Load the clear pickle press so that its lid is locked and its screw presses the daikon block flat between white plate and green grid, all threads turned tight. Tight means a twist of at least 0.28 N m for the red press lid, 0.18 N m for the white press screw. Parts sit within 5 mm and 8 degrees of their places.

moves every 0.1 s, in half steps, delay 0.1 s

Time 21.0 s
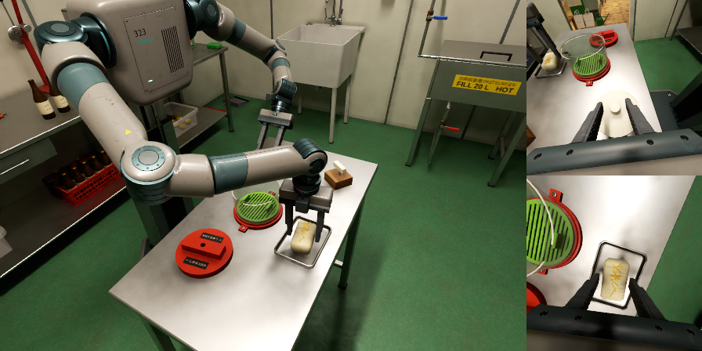C538 R522669393500600500594500467056e441589367 L493662481468569435410500544052e504606609

R496498499500500498495
hold
hold
R498488500
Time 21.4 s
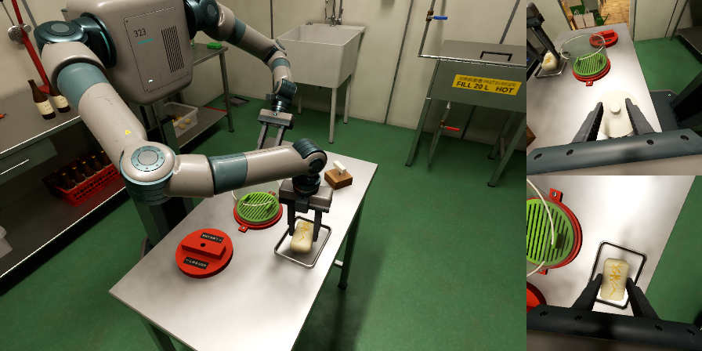C538 R522669393500600500594500467056e441589367 L494662481468569435410500544052e504606609

R498464500500502500500
R495434503
R490400508500504500500
R480380518500506500500
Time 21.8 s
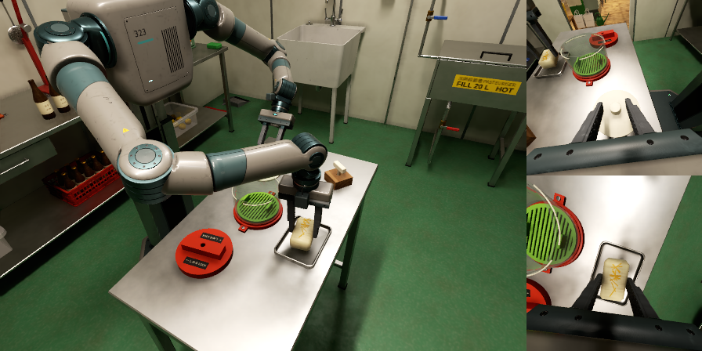C538 R521661393500600500594499466056e441585365 L494662481468569435410500544052e504606609

R462374533500508500500
R445384550500510500500
R427406568500510500500
R413430584502510502500
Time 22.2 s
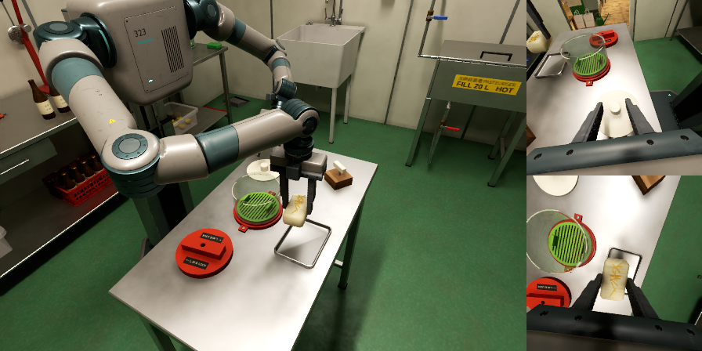C538 R516644399501600499592499462056e439579361 L493662481468569435410500544052e504606609

R405456593502512502500
R402476596502512502500
R407490591502510500500
R415498582502510500500
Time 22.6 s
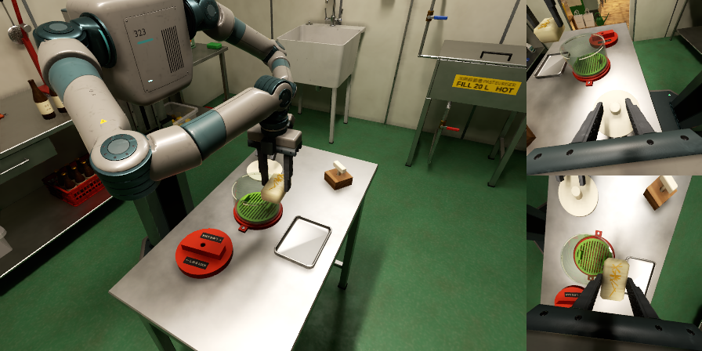C538 R500637415501600499590499456056e436578359 L493662481468569435410500544052e504606609

R427506568502508500500
R442510555502508502500
R457516538
R472516525
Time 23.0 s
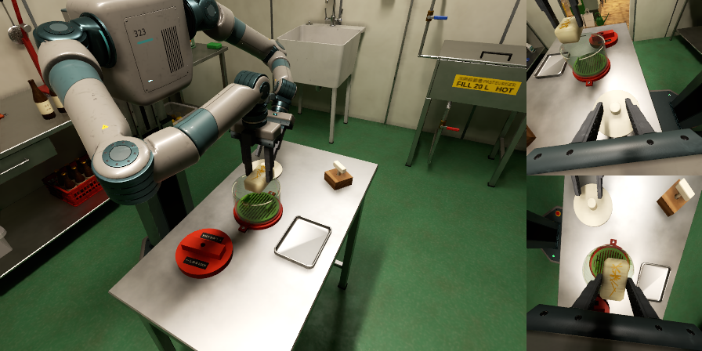C538 R490638424501600500588499452056e435582360 L493662481468569435410500544052e504606609

R485512513500502500500
R492504507
hold
hold
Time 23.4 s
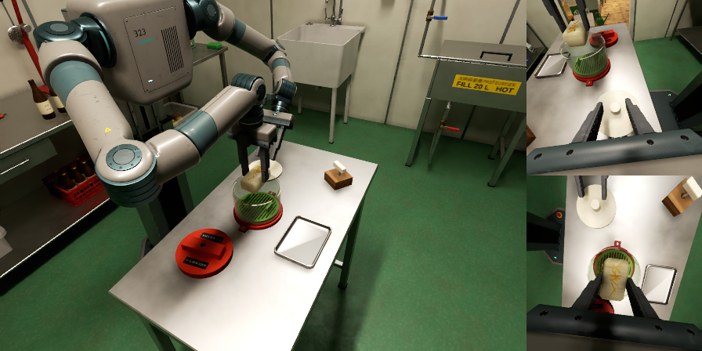C538 R488640426500600500587500451056e435583360 L494662481468569435410500544052e504606609

hold
R496500499 L493512492
R496504499 L490528488502500500495
R496514499500500502500 L487540483
R496524499 L487542483502500500497
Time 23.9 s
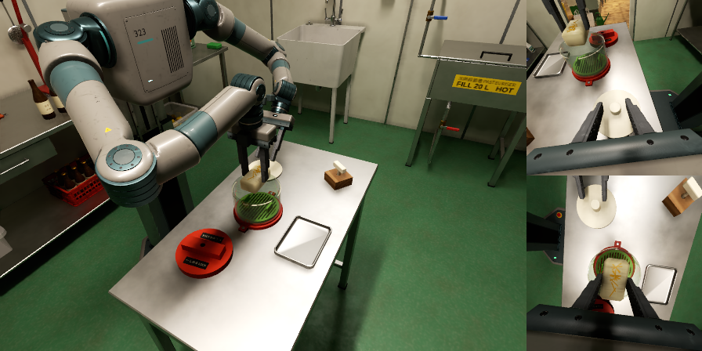C538 R488641426500600500587500451056e435584360 L493664481468569435410500544047e503607608

R496540499 L489534483
R496554499 L492526488500500500500
R496564499 L495516493
R498570500500500498500
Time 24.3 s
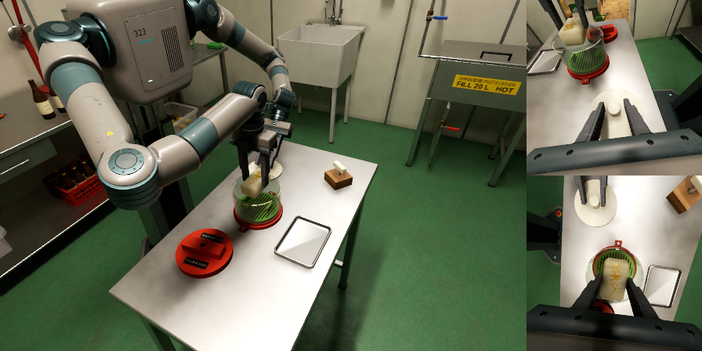C538 R488648426499600500587501451056e434588361 L492670478468570436410500545044e502613604

R498566500
R498562500
R498548500
R496536499
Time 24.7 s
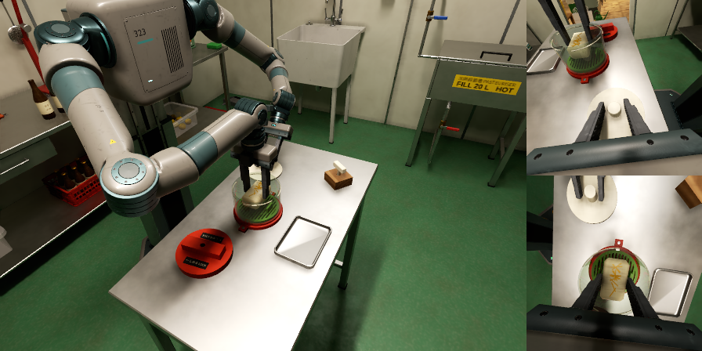C538 R488659426500600500587500451056e432594362 L492671478468570436410500545044e501613604

R498524500
R496514499
R498506500
hold
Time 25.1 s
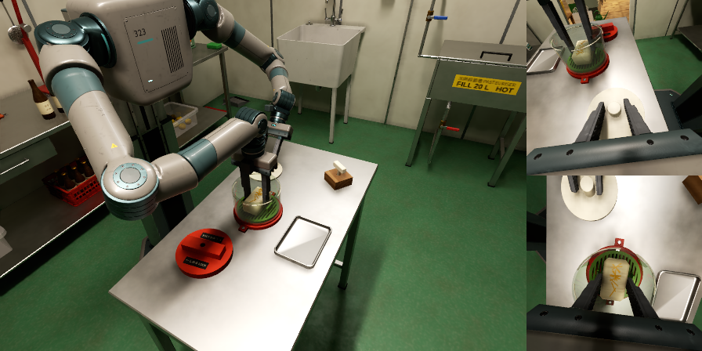C538 R488663426500600500587500451056e431595363 L492671478468570436410500545044e501613604

R498498500
hold
hold
R498500500500500500510 L496498499500500500477
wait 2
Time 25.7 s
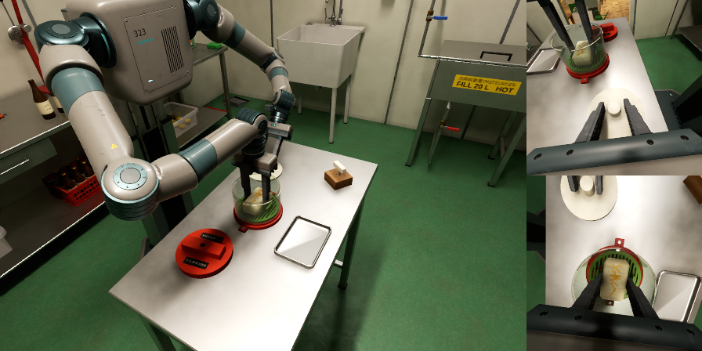C538 R488663426500600500587500451066e431595363 L492671478468570436410500545029e501613604

hold
L498486500
L498462500
R498484500 L499430494500498500490
R498458500 L499402487500496500500
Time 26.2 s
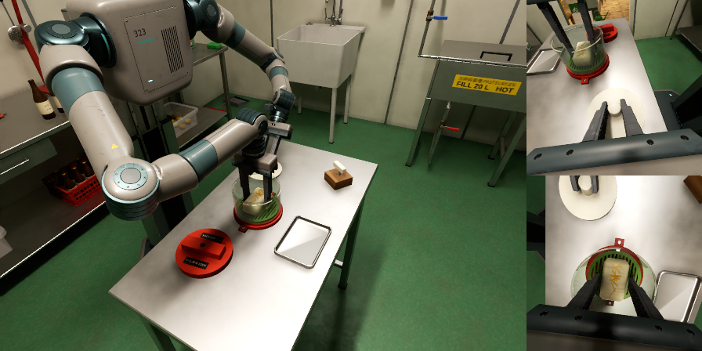C538 R488663426500600500587500451066e431595363 L491668478468570436410499544029e503612605

R498424500 L496386471500492500500
R496394499 L494382452500490500500
R486382489500510500500 L490390429500488500500
R471382472500526500500e491432463 L489406406498488500500
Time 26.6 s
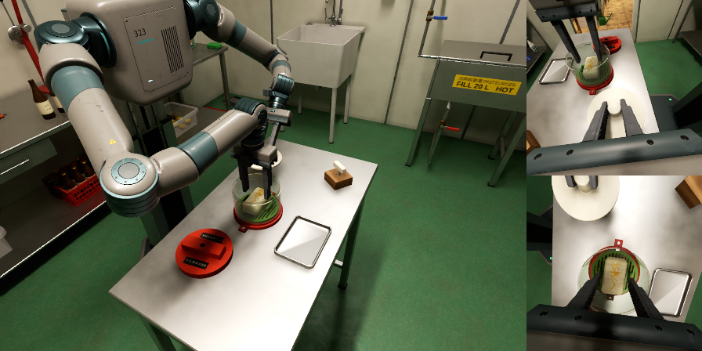C538 R488651426500600500587500451066e433588361 L491651473471570435409499540029e508611599

R451406451500544500497e464430448 L487430387498486498500
R436438434500560500500e437448442 L486452372500486498500
R424470423500570500500 L483470366500486500500
R421492418500574500500 L483482366498486500500
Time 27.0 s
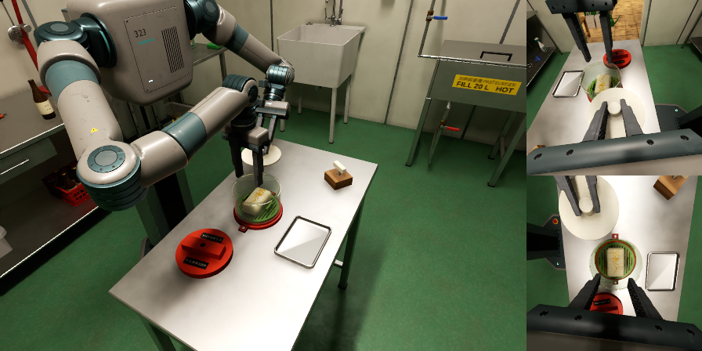C538 R481637418500600500573499431063e425580352 L490640455476570433406500534029e513622576

R421504418500576500500 L484490372498486500500
R421508418500576500500 L486494383498488500500
R421510418500578500497 L488498399498490500500
R421512418500578500500 L489504416498492500500
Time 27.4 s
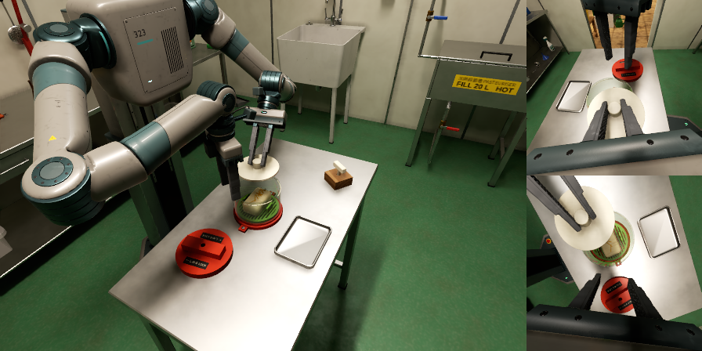C538 R469638404501600500538500407062e407580344 L488639434480570431404500527029e512630554

R423522421500576502500 L491508435498492500500
R426536425500576500500 L495514456
R436558434500570502500 L497516477
R449578449500560500500
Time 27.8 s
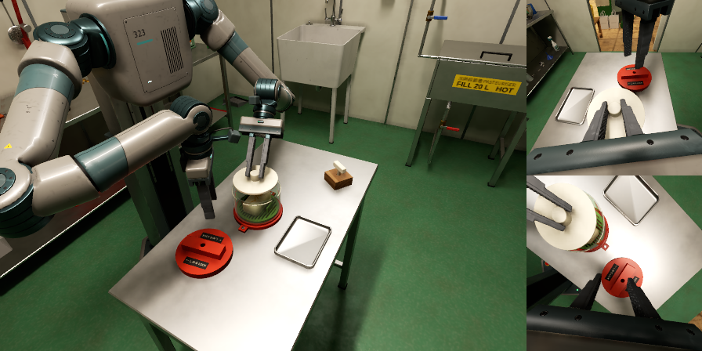C538 R457642391500600500496500400060e387581340 L487641424483569430403500523029e509632546

R465586464500544500500e440526506 L498504498
R478584479498532500500e463528509
R488570489498520500500e480524508
R493554496498512500500
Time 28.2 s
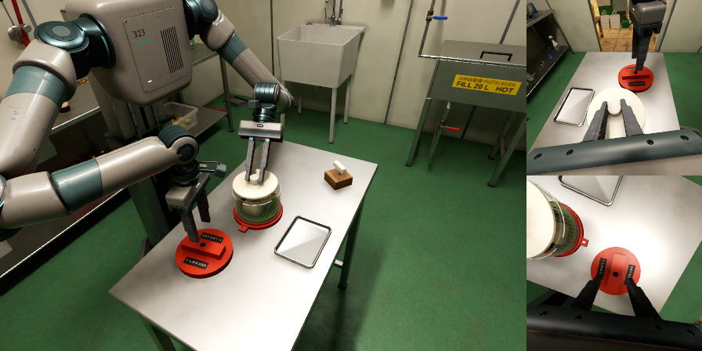C538 R452656385500600500471500404060e379585341 L487642423483569430403500523029e509633545

R496536499500506500500
R498520502500504500500
R499508504
hold
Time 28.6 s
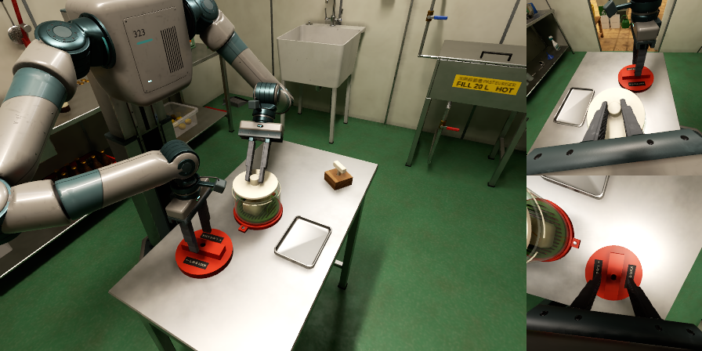C538 R451662384500600500467500406060e378587342 L487642423483569430403500523029e509633545

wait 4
L499496504
R501496504 L501496504
hold
hold
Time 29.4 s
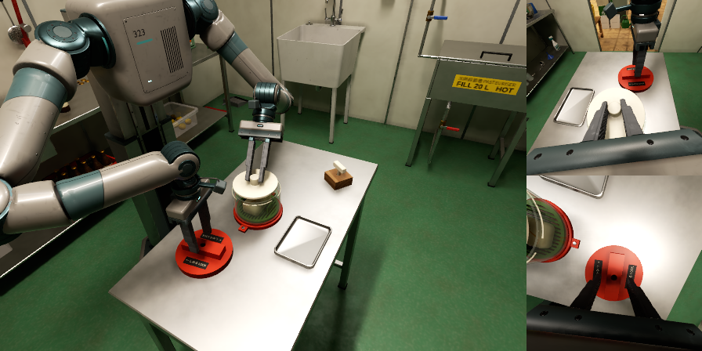C538 R451662385500600500467500406060e378588342 L487642423483569430403500523029e509633546

hold
hold
R500514502500500500497 L499500504
R500528502 L501502506502498500500
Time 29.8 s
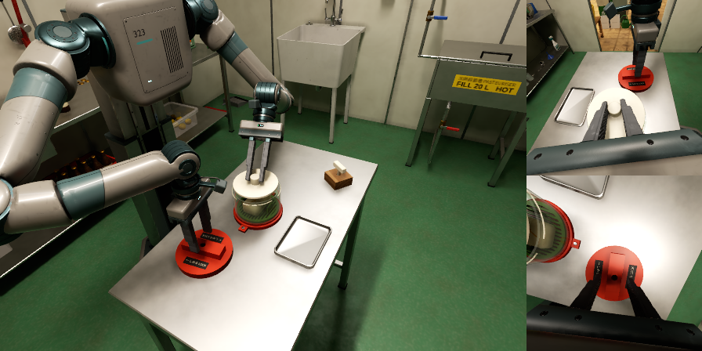C538 R451662385500600500467500406057e378588342 L487642423483569430403500523029e509633546

R500540502500500500496 L501510506
R500540502500500500493 L499516504
R500534502 L500526502
R500524502 L500534502
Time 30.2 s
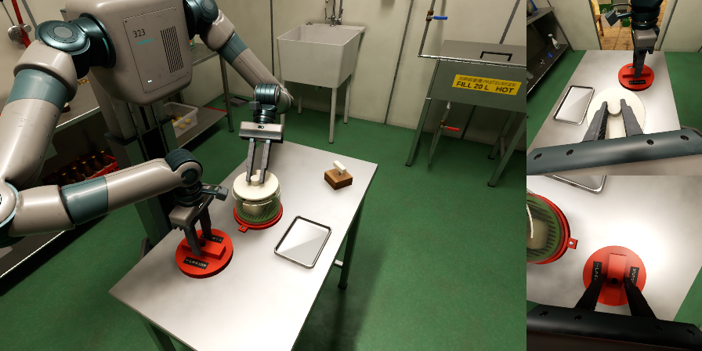C538 R451669385500600500466500406050e378591343 L487644423484570430403499522029e508633546

R500514502 L499540504
L499544504
L499540504
L500534502
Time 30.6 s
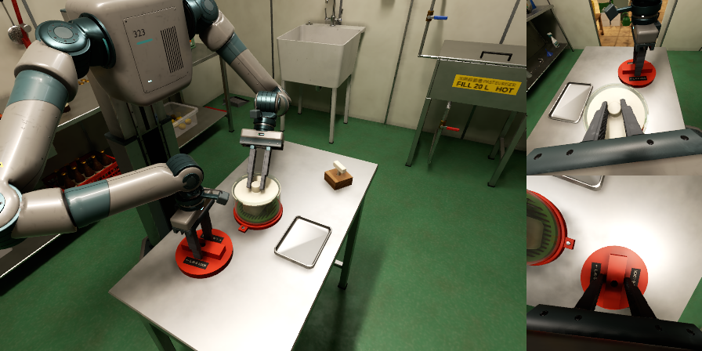C538 R451671385500600500467500406050e378592344 L488651423484570430403499522029e505635549

L500524502
L500516502
hold
hold
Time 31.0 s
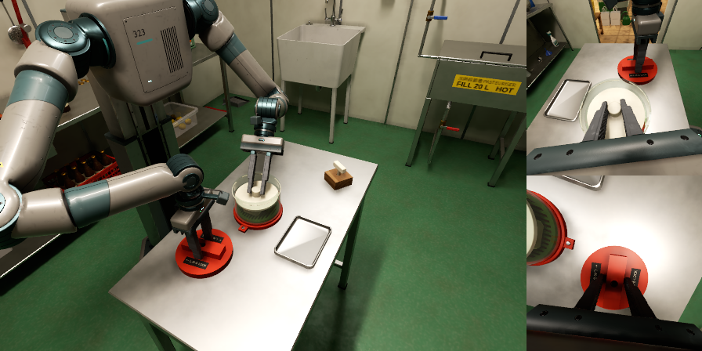C538 R452671385500600500467500406050e378592344 L488655423484570431403499522029e504636550

hold
R500498502500500500478 L499500504500500500517
hold
hold
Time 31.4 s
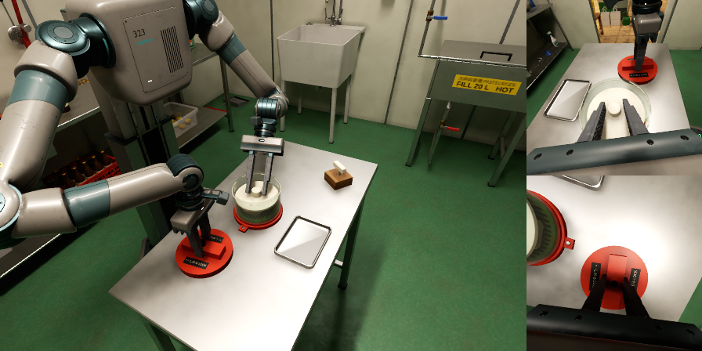C538 R451671385500600500467500406036e378592344 L488655423484570430403499522046e504636550

L500498502
R500494502
R500474502500498500500
R501446504498496500500 L500494502
R504414509498492500500 L500472508
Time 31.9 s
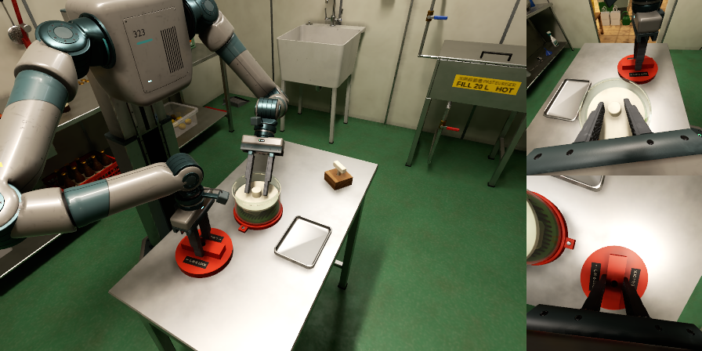C538 R452668385500600500467500406036e378590343 L488655423484570431403499522046e504636550

R510392519500486500500 L505446515
R524380532500480500500e550456486 L525426528508498502500e551462490
R539382547500476500500e577460492 L549424541516492503500e566446487
R556398565500472500500e606470502 L583442552527486506500
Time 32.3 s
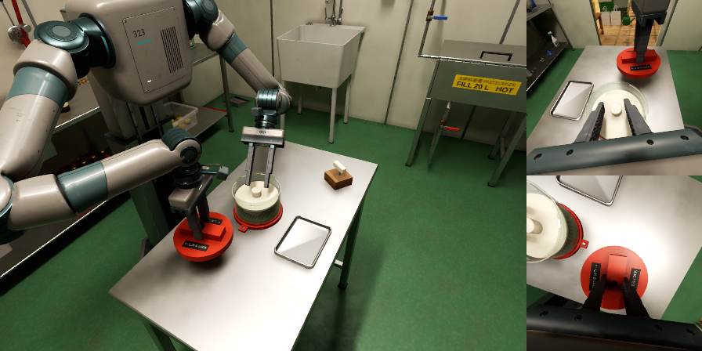C538 R454653388501600500474500403036e381586341 L489647426484571432402499522046e507634550

R569418580500470500500 L608468559535480507497
R581440592500470500500 L626490563541476509500
R587460600500470500500 L632502564543474507500
R589478602500470500500 L634508565544474505500
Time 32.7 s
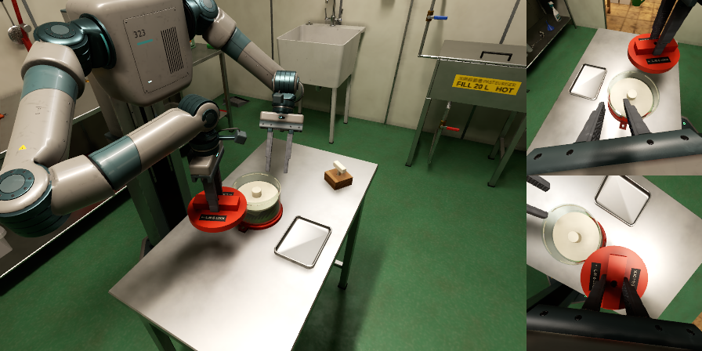C538 R467639402500600500492500400036e405583345 L509642436488584447401490508043e521621549

R587488600500470500500 L634510565544472505500
R582494595500474500500e625496557 L634510565542470503500
R574498585500476498500e610476550 L632512564543470501500
R563500572500480498500e589472541 L630512564541470498500
